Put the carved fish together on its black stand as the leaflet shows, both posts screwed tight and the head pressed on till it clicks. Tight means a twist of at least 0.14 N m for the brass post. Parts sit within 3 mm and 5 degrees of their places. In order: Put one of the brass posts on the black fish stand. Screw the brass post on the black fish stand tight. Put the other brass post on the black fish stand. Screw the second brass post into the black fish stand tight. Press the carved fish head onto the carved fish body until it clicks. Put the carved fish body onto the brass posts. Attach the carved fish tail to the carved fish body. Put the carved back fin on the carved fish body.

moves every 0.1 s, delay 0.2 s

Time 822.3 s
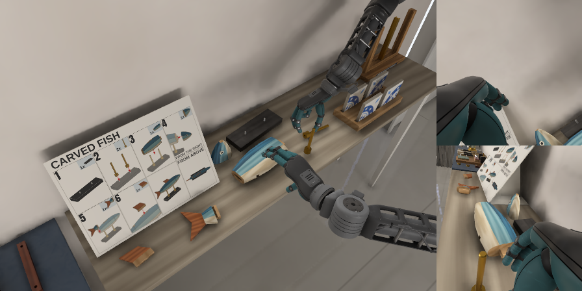C549 R576710453502594465400499493038t515520624i524574626m506573625r490540566e646626539 L541684391458571556543571443096t515512623i521394624m504394625r487393622e656663329

hold
hold
R502510496499500499500
R503520491
R502523489
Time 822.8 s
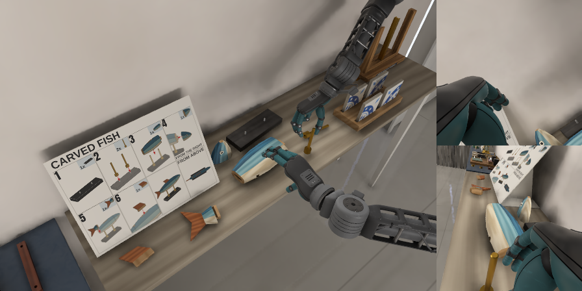C549 R576711451504594465401500488038t515520624i524574626m506573625r490540566e645627538 L541684391458571557543571443096t515512623i521394624m504394625r487393622e656663329

R501522491e501517489
R501521493e501515489
R501519493e502514489
R501512495
hold
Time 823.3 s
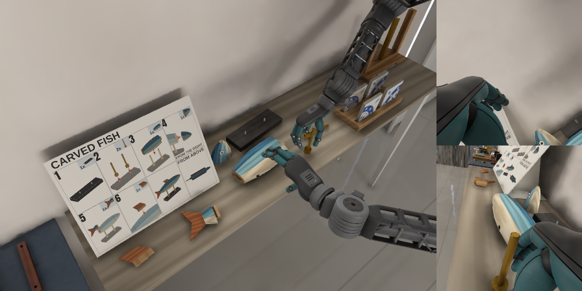C549 R577723446505593464401500488038t515520624i524574626m506573625r490540566e646637532 L541684391458571556542571443096t515512623i521394624m504394625r487393622e656663329

hold
Rt500507500i500493500m500495500
Rt500513500i500487500m500488500
Rt500513500i500487500m500488500
Rt500502499i500499499m500501499
